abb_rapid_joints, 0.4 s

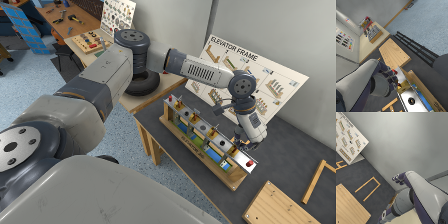R joints 116 90 -67 108 -86 102 -161, 391 -469 557, 0 0 -100, 100 0 0, 96, tips 15 -12 123, 21 106 124, 4 106 125, -13 107 122, -28 104 102. L joints 86 25 -98 98 112 -53 -48, 445 -38 228, 1 0 -100, 35 94 1, 0, tips 16 -40 124, 24 -57 126, 6 -54 124, -9 -40 59, -21 -39 54. Torso joints 860. Base. Camera 112 43 705, 51 34 -79, 56 -83 0
T_ROB_R: MoveAbsJ [116.0,89.7,-66.8,107.8,-86.3,101.7,-161.5], vmax, fine, tool0;
T_ROB_R: g_MoveTo 96.0;
T_ROB_R: Set_thumb [15.0,-12.0,123.1];
T_ROB_R: Set_index [21.1,105.7,124.2];
T_ROB_R: Set_middle [4.0,106.3,125.3];
T_ROB_R: Set_ring [-12.5,106.7,121.6];
T_ROB_R: Set_little [-28.1,104.4,102.2];
T_ROB_L: MoveAbsJ [86.2,24.8,-98.4,97.7,111.7,-52.9,-48.0], vmax, fine, tool0;
T_ROB_L: g_MoveTo 0.2;
T_ROB_L: Set_thumb [15.7,-39.8,123.7];
T_ROB_L: Set_index [23.7,-56.5,125.6];
T_ROB_L: Set_middle [6.4,-53.6,124.2];
T_ROB_L: Set_ring [-9.5,-39.8,59.0];
T_ROB_L: Set_little [-20.9,-39.0,53.7];
Set_torso [860.5];
Set_base [0.0,0.0,0.0];

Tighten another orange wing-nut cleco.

T_ROB_R: MoveAbsJ [116.0,89.6,-66.7,107.8,-86.3,101.8,-161.4], vmax, fine, tool0;
T_ROB_L: MoveAbsJ [83.6,10.1,-94.3,76.7,121.8,-87.0,-97.4], vmax, fine, tool0;
T_ROB_L: g_MoveTo 0.0;
T_ROB_L: Set_thumb [14.6,-41.4,122.7];
T_ROB_L: Set_index [22.9,-53.6,124.8];
T_ROB_L: Set_middle [6.4,-52.6,123.2];
T_ROB_L: Set_ring [-10.4,-42.5,57.0];
T_ROB_L: Set_little [-20.9,-39.9,52.5];
